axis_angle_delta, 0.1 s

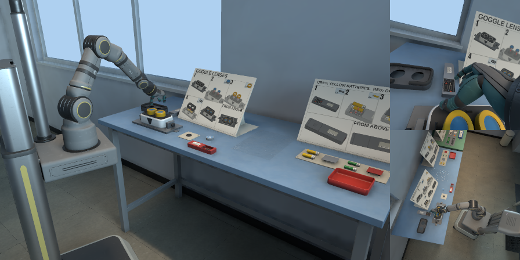R 533 272 105, 8 50 -86, 99 -12 3, 41, tips 12 2 105, 12 76 105, 5 37 62. Base. Camera -140 -1248 586, 48 80 -37, 85 -52 -2

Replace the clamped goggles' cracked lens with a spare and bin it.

position: 2.5 6.7 -1.3; rotation: 0.10 -0.15 0.98 11.2; gripper: 4.1; thumb: 0.0 -0.1 0.0; index: 0.0 0.0 0.0; middle: 0.0 0.0 -0.1
base: 0.0 0.0 0.0
